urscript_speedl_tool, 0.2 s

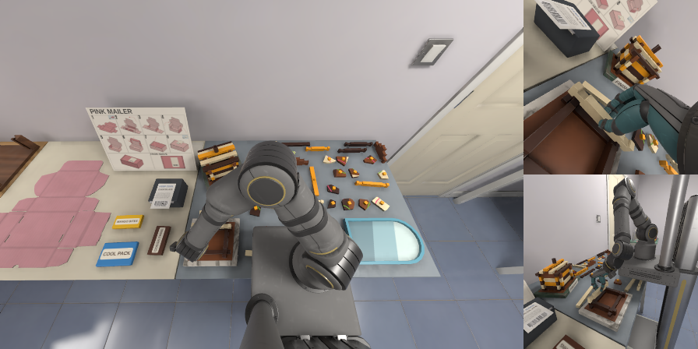R -194 668 189, 0 100 0, -4 0 100, 10, tips 13 29 105, 18 51 105, 3 50 106. Base. Head 0 58. Camera 745, 0 85 53, 100 0 0

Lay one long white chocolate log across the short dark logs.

speedl(in_tool([0.000, -0.006, 0.032, 0.00, -0.04, -0.09]), a=5)
rq_move(255)
set_thumb([0.000, 0.000, 0.000])
set_index([0.000, 0.000, 0.000])
set_middle([0.000, 0.000, 0.000])
set_base([0.000, 0.000, 0.00])
set_head([0.00, 0.00])
